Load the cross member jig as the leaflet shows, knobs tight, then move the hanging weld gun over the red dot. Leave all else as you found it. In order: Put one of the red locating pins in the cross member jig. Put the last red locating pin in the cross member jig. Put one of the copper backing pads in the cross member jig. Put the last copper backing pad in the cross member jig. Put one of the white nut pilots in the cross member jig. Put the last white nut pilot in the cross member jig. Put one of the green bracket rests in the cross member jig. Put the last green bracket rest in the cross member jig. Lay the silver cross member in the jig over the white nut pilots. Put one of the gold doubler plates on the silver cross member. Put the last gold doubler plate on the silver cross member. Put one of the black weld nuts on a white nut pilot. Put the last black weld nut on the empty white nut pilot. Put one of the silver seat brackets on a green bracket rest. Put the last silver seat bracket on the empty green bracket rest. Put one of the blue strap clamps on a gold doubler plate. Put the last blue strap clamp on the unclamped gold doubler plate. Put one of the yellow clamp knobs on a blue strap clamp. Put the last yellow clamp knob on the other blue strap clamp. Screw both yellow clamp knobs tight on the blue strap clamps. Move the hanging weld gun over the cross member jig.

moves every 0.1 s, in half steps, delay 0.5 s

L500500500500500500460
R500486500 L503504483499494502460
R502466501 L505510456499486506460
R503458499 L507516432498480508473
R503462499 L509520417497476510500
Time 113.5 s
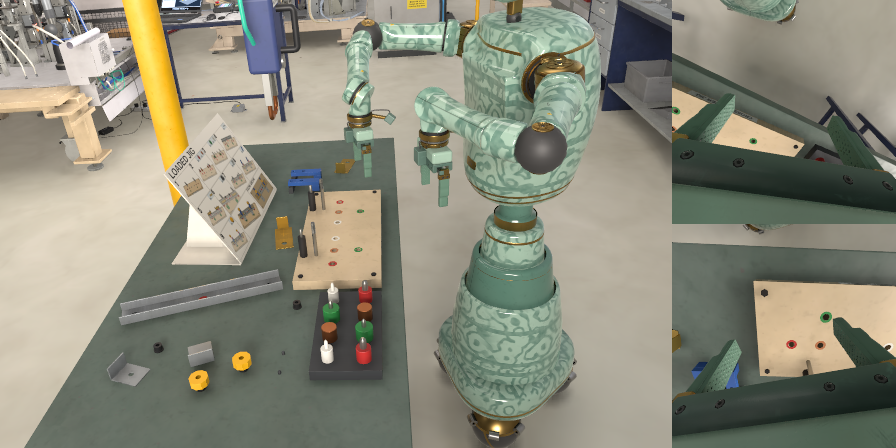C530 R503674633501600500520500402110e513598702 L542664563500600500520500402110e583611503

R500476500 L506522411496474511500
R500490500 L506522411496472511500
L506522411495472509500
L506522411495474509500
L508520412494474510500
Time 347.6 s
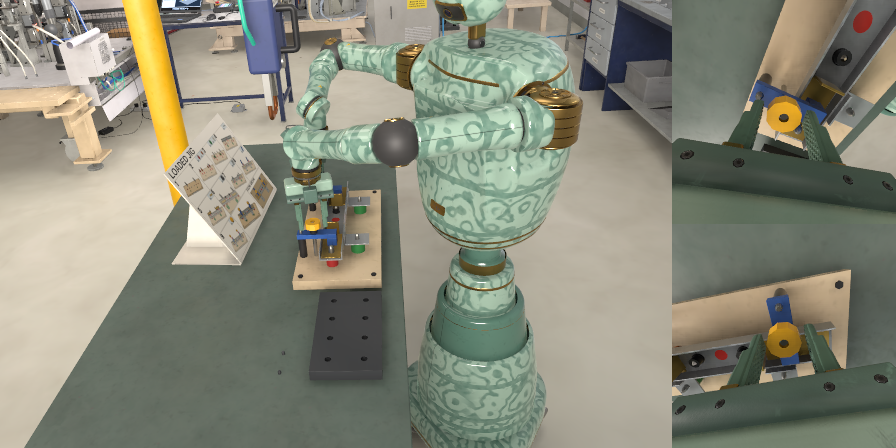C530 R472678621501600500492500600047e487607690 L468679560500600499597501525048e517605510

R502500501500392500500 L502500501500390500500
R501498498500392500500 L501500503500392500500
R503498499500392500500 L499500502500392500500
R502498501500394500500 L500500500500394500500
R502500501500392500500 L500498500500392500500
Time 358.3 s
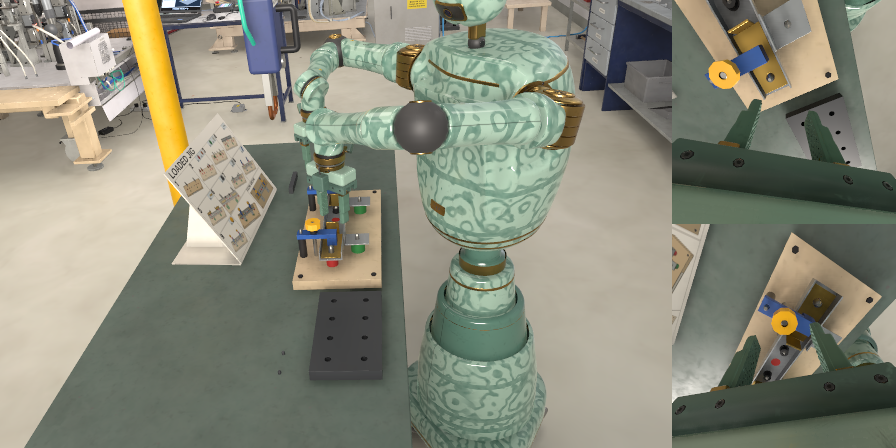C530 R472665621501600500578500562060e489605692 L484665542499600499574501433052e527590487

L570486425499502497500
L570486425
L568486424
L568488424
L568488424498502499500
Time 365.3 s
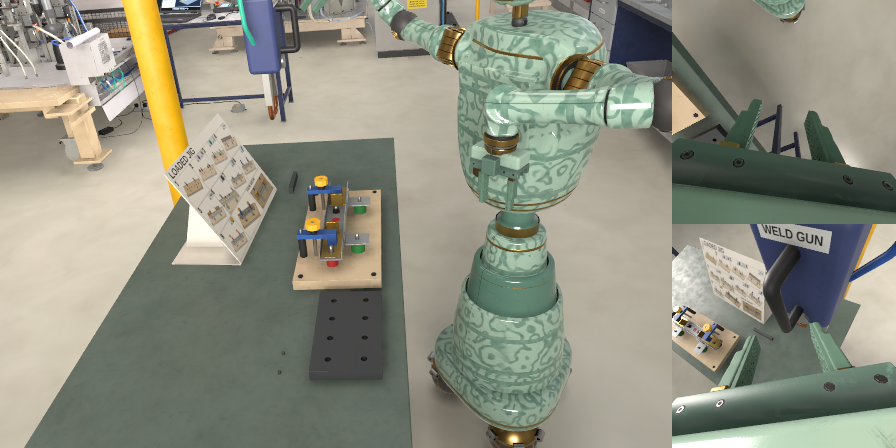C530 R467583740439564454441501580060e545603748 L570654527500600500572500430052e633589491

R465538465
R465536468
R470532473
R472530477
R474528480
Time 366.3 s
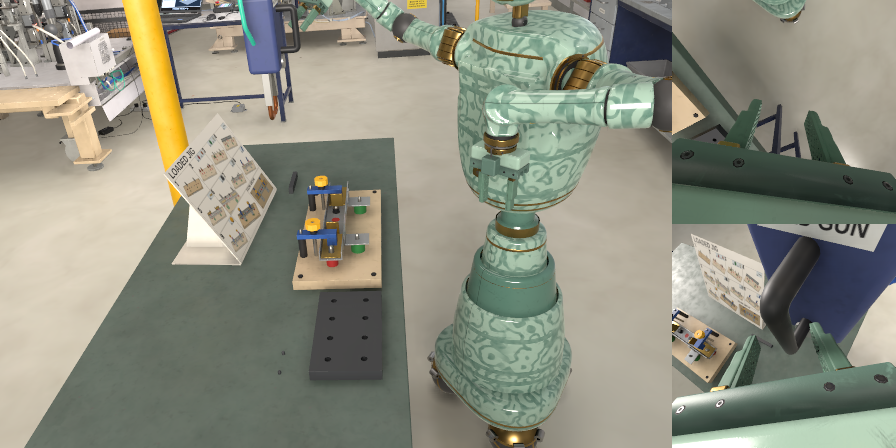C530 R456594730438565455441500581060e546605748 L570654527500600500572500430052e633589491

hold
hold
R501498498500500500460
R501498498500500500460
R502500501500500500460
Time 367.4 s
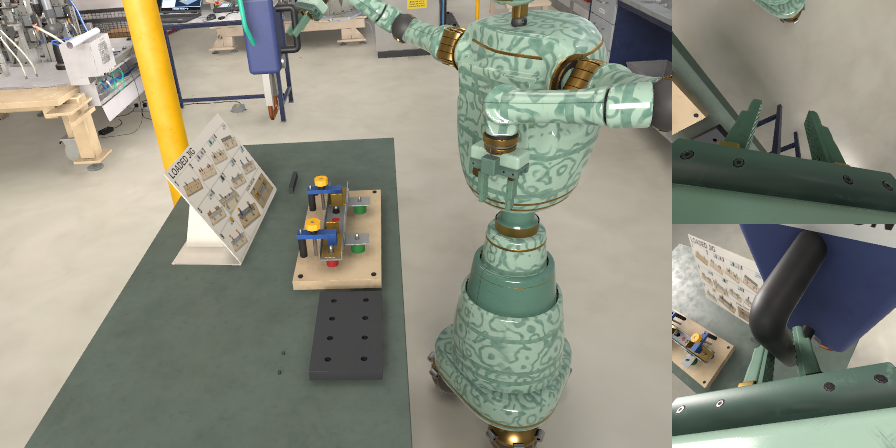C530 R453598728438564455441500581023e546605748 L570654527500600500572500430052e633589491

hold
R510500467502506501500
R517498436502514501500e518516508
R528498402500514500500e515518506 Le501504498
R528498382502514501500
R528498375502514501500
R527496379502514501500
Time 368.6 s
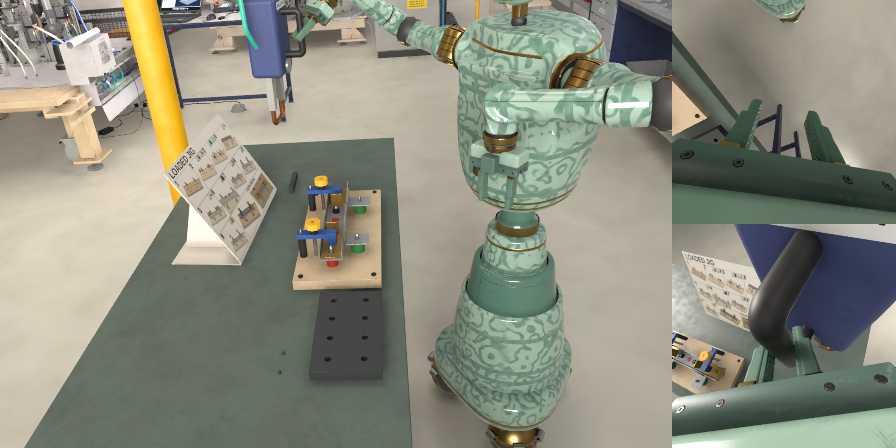C530 R458598709431564466457501590022e549608749 L570654528500600500572500430052e633590491

R531494397504512500500
R529494392503510499500e428460446
R527494391502508501500e430452438
R528494393502508501500
R531494397502508501500
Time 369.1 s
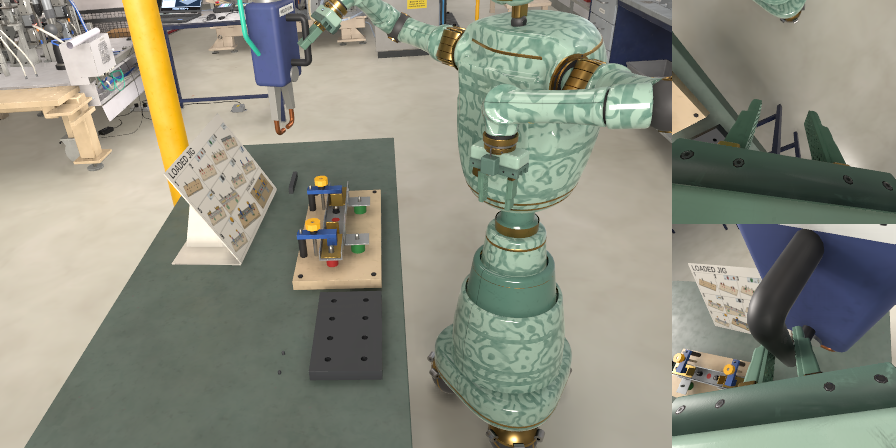C530 R464598683427564477471502596022e540603745 L570654528500600500572500430052e633590490

R534494399502508501500
R536494400502508501500e455432406
R536494400502508501500e472420407
R534494399503508499500e484416402
R534494399503506499500e496416397
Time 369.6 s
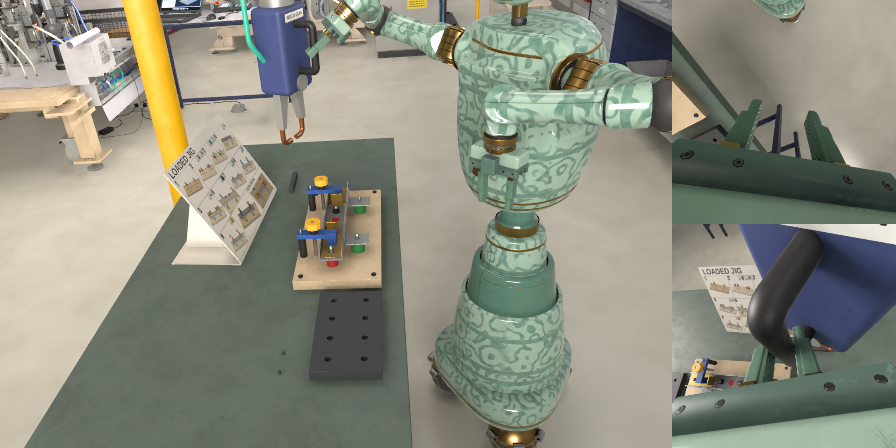C530 R470598658425564487484501599022e521592730 L570654527500600500572500430052e633589491

R535494402502506501500e504426395
R536494403502506501500e506442392
R536494403502506501500e511452391
R536494403502506501500e519458390
R535494402502504501500e522470392
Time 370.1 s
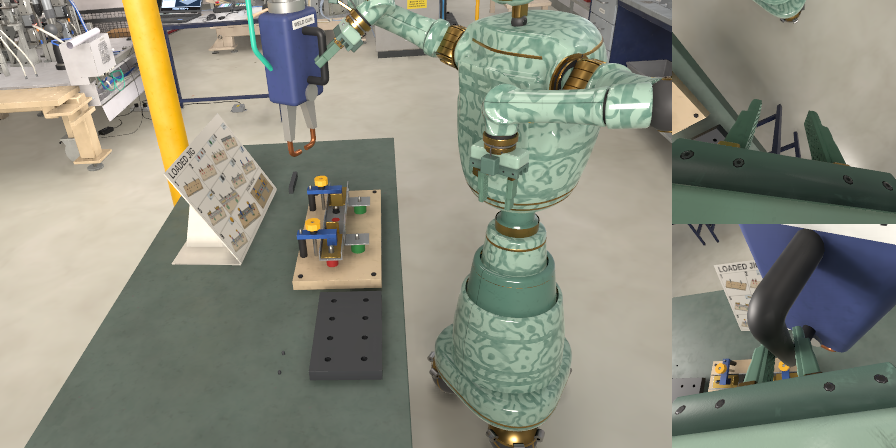C530 R478598632424565495494501600022e510574706 L570654528500600500572500430052e632589491

R533494405502504501500
R532494410502504501500
R531494421502502501500
R529494431502502501500
R525494443
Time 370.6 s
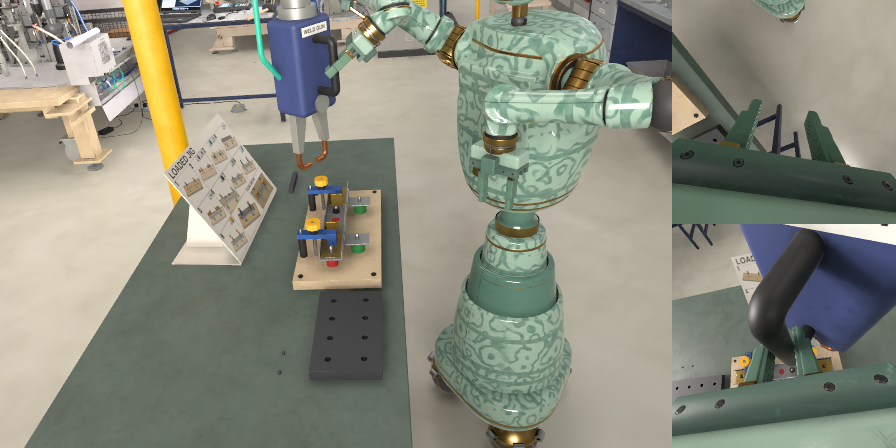C530 R485598607424565502503501600022e512560677 L570654527500600500572500430052e632589491

R520494454502500501500
R516494465
R513494475500500500500
R508494486
hold
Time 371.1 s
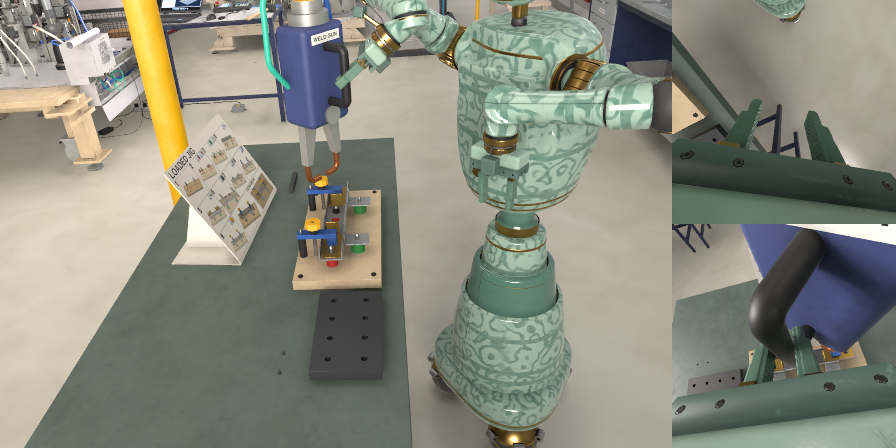C530 R491599585424565506508500600022e518557652 L570654527500600500572500430052e633589490

hold
R504494500
hold
R506494494
R507496488
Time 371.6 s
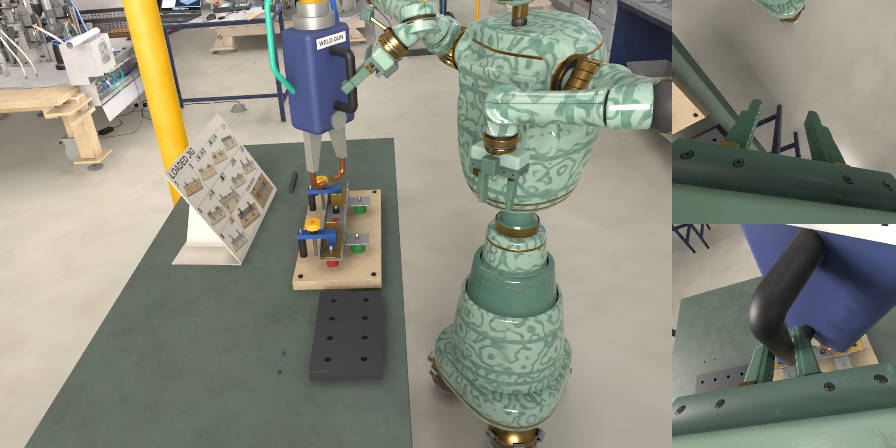C530 R494599577424565507510500600022e522558644 L570654527500600500572500430052e633589491

R510498483
R512500479
R512500479
R511502481
R507502488
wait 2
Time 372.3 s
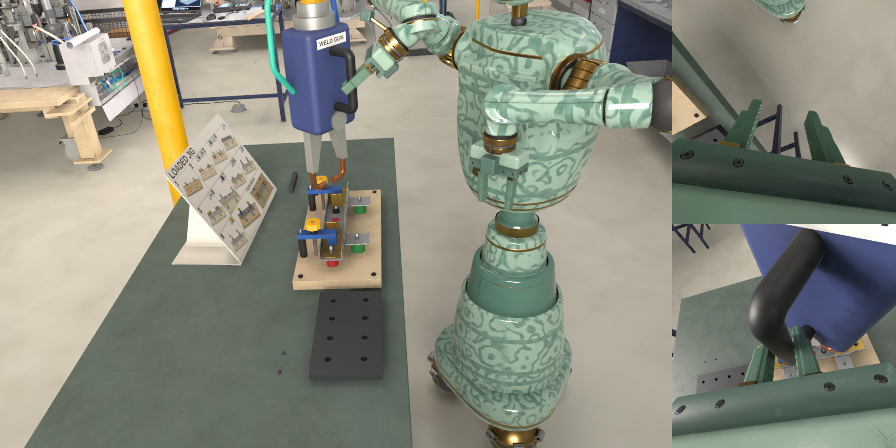C530 R495599575424565507510500600022e522558642 L570654528500600500572500430052e632589491

R501502498502498501538
hold
hold
hold
R513490501
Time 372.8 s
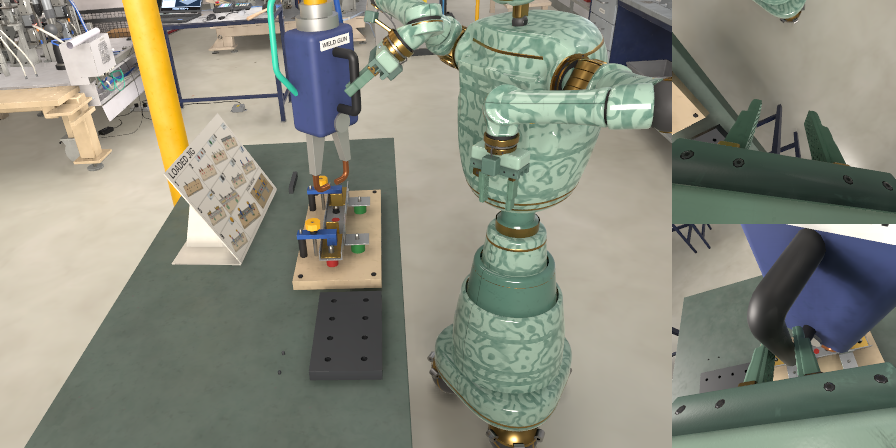C530 R496599572424564507510500600022e524559639 L570654527500600500572500430052e633589491

R536470498
R556454496
R563446495
R565444496
R568442496
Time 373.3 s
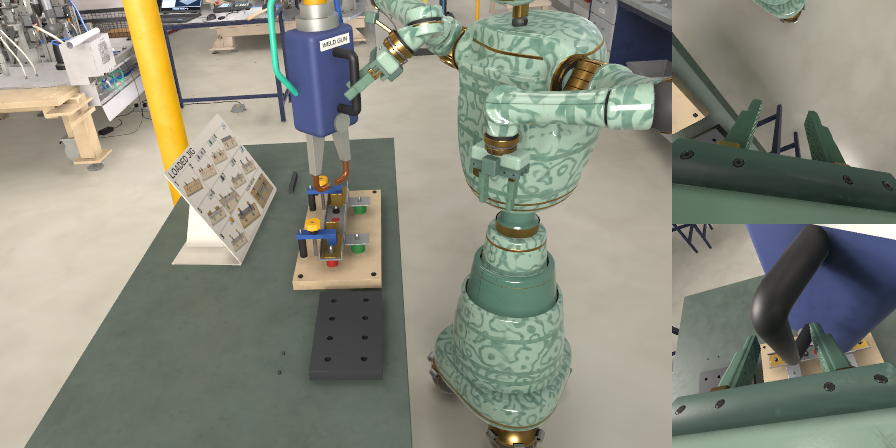C530 R496599571423564507509500600060e524559639 L570654527500600500572500430052e633590490

R560448496
R549460496
R529476498
R509488501
hold
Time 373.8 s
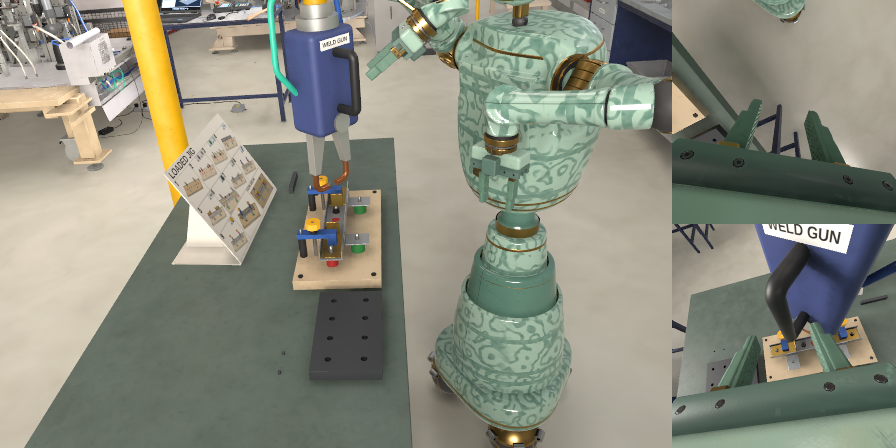C530 R510587570423564507509500600060e534551637 L570654527500600500572500430052e633589491

R500500500
hold
R502500501
hold
hold
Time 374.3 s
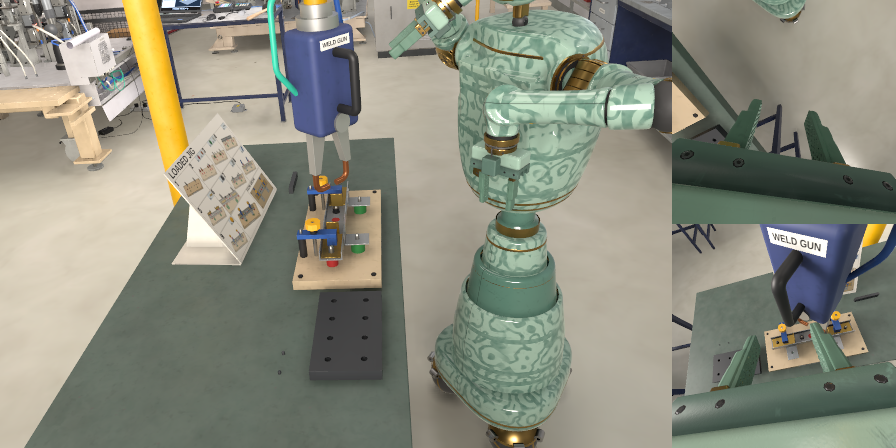C530 R521578569423564507509500600060e544546636 L570654527500600500572500430052e633589491

hold
hold
hold
hold
hold
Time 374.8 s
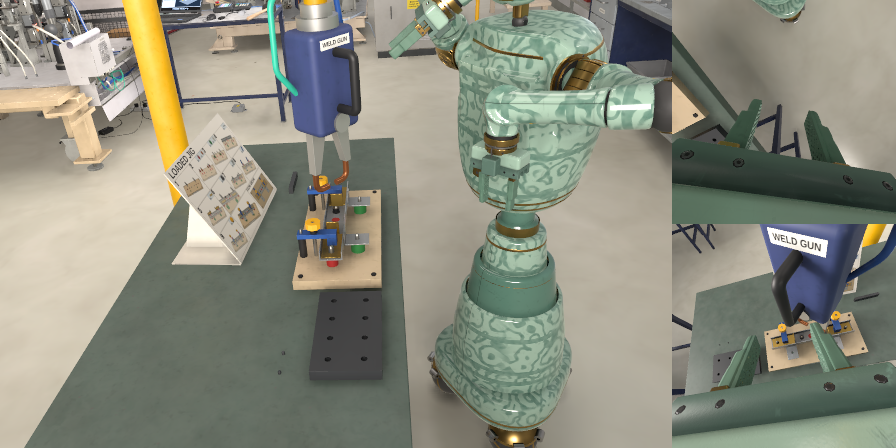C530 R521578569423564507509500600060e544546636 L570654527500600500572500430052e633589491

hold
hold
hold
hold
hold
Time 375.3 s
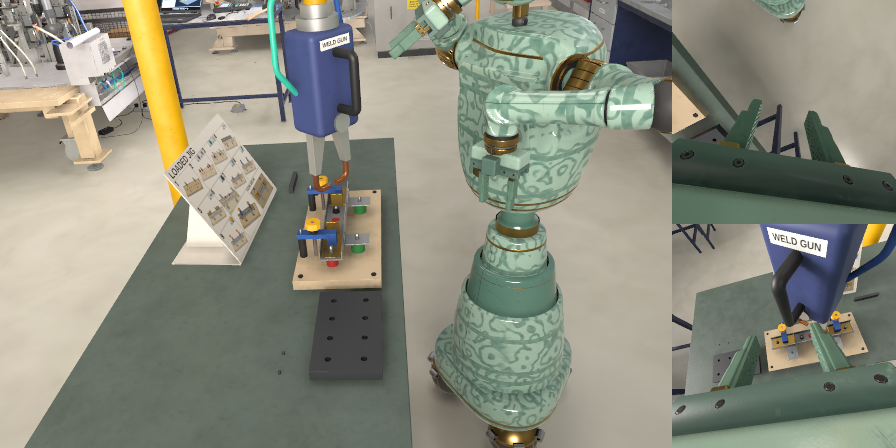C530 R521578569424564507509500600060e544546636 L570654527500600500572500430052e633589491

done
